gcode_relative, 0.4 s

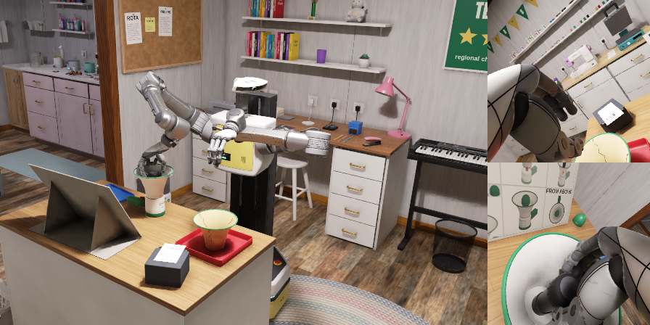R 616 -114 181, -1 0 -100, 45 -89 0, 49, tips 13 18 134, 26 84 135, 7 83 135, -11 43 71. L 624 190 298, 49 8 -87, -85 -15 -50, 32, tips 15 -26 134, 25 -75 135, 7 -75 135, -11 -76 131. Base. Camera 2044 1039 881, -84 -43 -33, -46 88 3

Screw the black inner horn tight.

T1 G91 G1 X-0.6 Y-0.7 Z0.4 A0.1 B-0.1 C45.5 S49.2
T2 G91 G1 X0.2 Y-0.4 Z0.0 A0.0 B0.0 C0.0 S32.5
